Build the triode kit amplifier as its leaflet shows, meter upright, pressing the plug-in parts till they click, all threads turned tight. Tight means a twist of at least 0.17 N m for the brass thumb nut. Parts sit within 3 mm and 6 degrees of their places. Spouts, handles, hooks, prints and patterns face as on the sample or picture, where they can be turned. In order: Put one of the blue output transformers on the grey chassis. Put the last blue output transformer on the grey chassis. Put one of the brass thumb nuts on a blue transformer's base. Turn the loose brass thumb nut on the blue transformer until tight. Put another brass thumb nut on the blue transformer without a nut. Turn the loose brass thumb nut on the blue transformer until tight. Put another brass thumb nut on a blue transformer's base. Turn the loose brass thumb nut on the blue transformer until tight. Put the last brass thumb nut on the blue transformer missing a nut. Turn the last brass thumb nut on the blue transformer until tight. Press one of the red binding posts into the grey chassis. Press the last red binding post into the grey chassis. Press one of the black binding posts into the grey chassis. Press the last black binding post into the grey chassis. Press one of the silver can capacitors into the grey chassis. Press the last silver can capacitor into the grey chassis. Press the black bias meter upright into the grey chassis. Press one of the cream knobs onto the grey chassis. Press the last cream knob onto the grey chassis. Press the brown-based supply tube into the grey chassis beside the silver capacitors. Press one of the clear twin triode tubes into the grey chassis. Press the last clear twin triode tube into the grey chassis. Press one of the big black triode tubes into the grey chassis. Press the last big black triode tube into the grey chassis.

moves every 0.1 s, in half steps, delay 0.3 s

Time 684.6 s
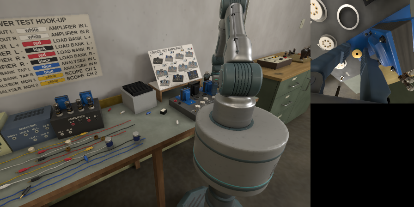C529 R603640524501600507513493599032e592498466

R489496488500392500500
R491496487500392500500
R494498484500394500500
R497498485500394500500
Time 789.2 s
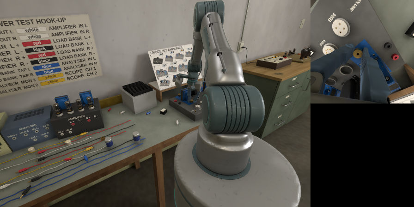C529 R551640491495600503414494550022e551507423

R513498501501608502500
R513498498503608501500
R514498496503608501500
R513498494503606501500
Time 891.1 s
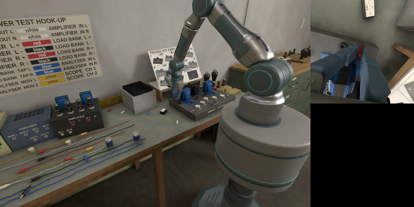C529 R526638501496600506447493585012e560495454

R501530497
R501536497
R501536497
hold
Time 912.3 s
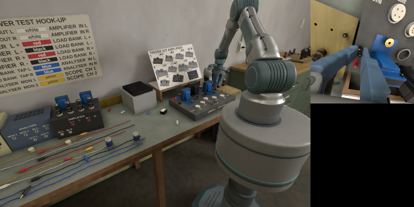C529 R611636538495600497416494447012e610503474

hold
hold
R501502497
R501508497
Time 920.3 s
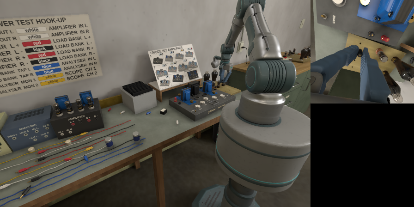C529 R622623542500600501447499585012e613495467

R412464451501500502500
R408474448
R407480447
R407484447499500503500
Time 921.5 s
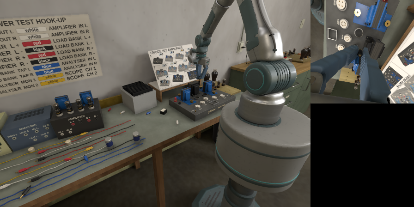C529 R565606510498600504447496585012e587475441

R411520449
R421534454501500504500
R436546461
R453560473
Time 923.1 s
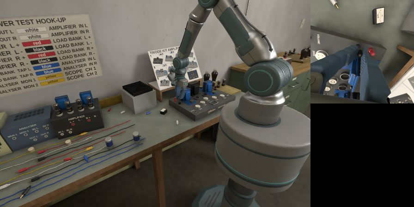C529 R532632491496600506447493584012e564486447

R508516494
R505512497
R502506496
R501502497
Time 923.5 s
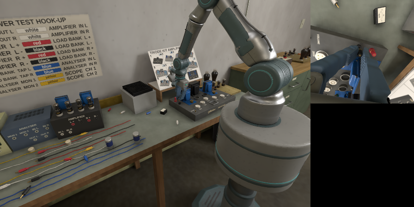C529 R533634491496600506447493584012e563487448

R501500497
hold
hold
R502502499
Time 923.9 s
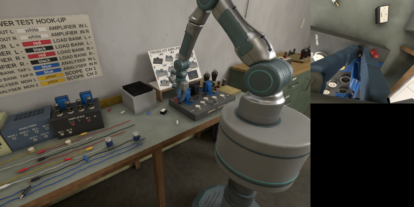C529 R533636491496600506447493584012e563488449

R502506499
R502508499
R501508497
hold
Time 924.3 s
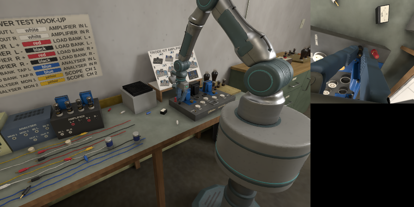C529 R533637491496600506447493584012e563489449

hold
hold
R501502497
R502508499
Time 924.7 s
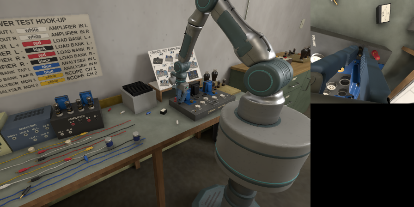C529 R533638491496600506447493584012e562490450

R502516499
R502524499
R501532497
R501536497
R503538498
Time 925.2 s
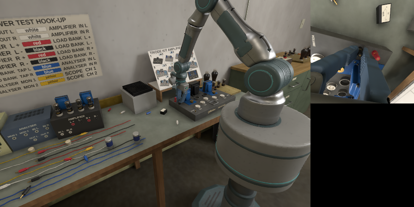C529 R533639491496600506447493584012e562490451

hold
R503538498
hold
R503534498
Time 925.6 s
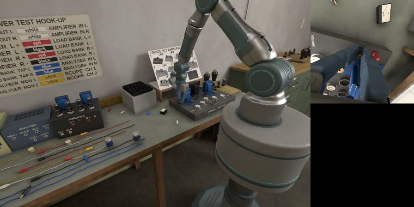C529 R533639491496600506447493584012e561491451

R502520499
R501506497
R501498497
R502494499
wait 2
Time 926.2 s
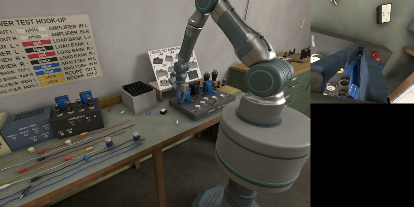C529 R533639491497600506447493584012e562491451

R502494499501500502511
hold
hold
hold
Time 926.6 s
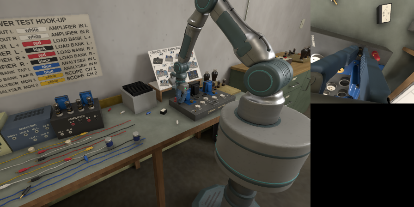C529 R533639491497600506447493584012e562491450

hold
hold
R501490497
R499476498
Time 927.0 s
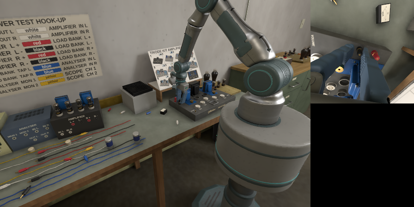C529 R533639491496600506447493584023e562490450

R494460494
R483446485
R463446469499502498500
R436458451499504498500
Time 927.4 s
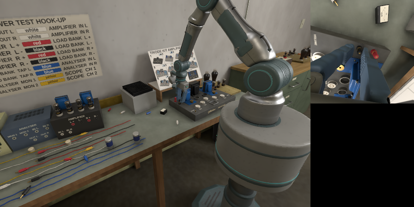C529 R533636491496600506447493584023e563489449

R417472437499506498500
R412482429
R412488429498504501527
R412492429498506501500
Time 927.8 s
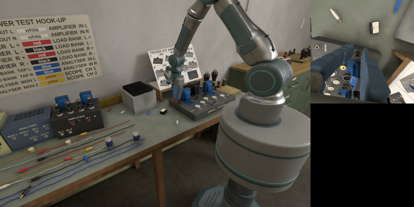C529 R523626483497600506449494586023e562483441

R413496428497506499500
R412498429496506501500
R412498429
R413498431498504501500
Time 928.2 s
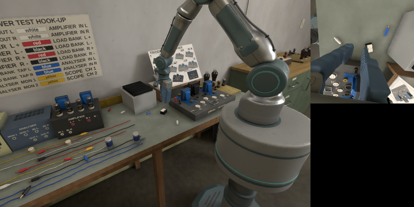C529 R504624468498600505452494588033e552483431

R415498430498506501500
R415498430497506502500
R413498431497504502500
R413498431498504501500
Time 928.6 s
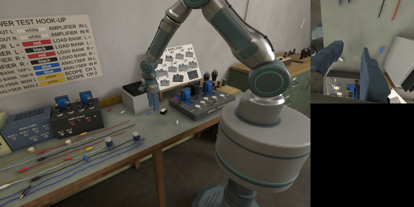C529 R485624453499600504455496589050e542487423

R413498431497506499500
R416498431497506499500
R416500431498504501500
R416500431497504502500
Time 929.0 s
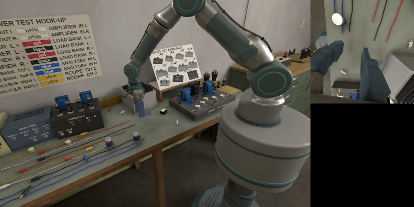C529 R466624438500600503459497591050e533492416

R414504432497506502500
R415508434498506501500
R426514439498504501500
R437518448
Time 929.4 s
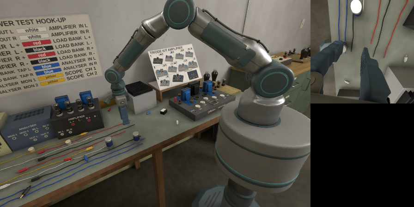C529 R447624423500600501463499593050e523501408

R453526462498502501500
R471534474
R487534487499502503500
R497528495
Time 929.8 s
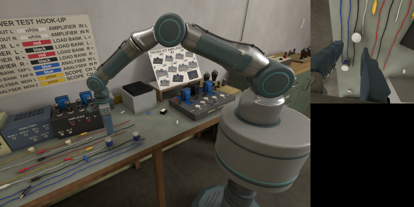C529 R431628410501600501465499594050e514514402

R501518502
R503508501
hold
hold
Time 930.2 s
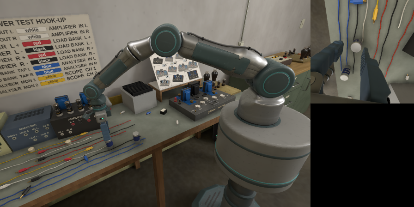C529 R428636408500600501466500594050e510522400

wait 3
R507496503
hold
R504496502
hold
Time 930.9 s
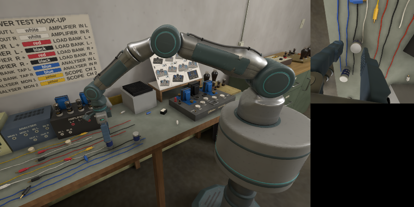C529 R428636408500600501466500594050e510523400

hold
R503504501
R501512502500502500500
R501526502
R503536501
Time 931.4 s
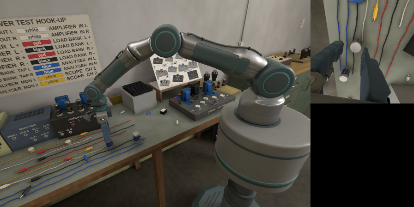C529 R428636408500600501466500594050e510523400

R504540499
R502532499
R504522495
R504512492
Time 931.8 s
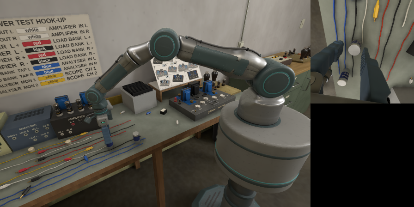C529 R428642408500600501467500594050e508527400

R506504494
hold
hold
R503496501498500501496
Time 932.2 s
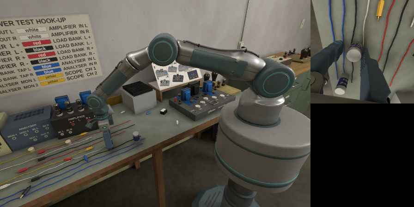C529 R428648407500600501467500594050e507530400

hold
R503496501500500500500
hold
R503498498500500500460
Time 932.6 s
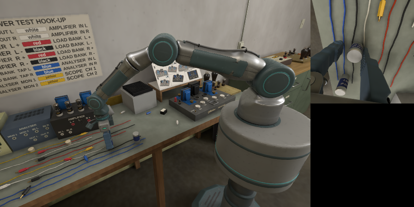C529 R428648407500600500467500594049e507530400

R503498498500500500460
R503496501500500500466
R503496501
hold
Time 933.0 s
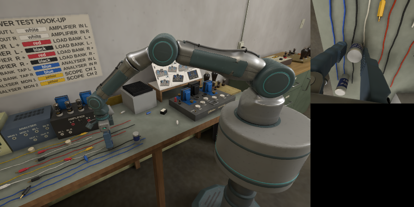C529 R428648407500600500467500594034e507530400

hold
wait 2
R503482501
R507466503500498500500
R523450513500492500500
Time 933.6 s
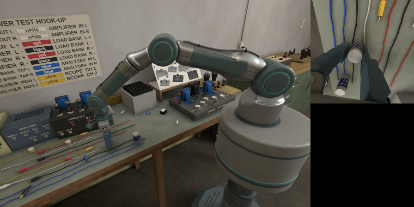C529 R428648407500600500467500594033e507530400

R544444526500484500500
R563444540500474500500
R577450550500468500500
R584458557500464500500
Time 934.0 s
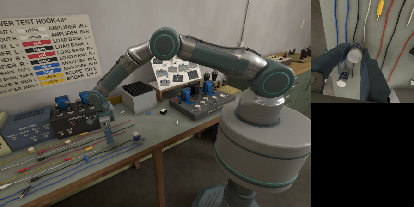C529 R431641409500600500463500593033e509525401

R587462558501464497500
R589466558501464497500
R589468558502464499500
R589470558502462499500
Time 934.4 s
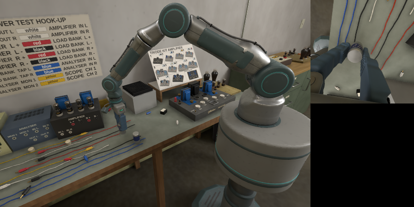C529 R447632420499600500442500581033e518508406

R588470559501462497500
R588472559499464498500
R588472559500464500500
R589472558502462499500
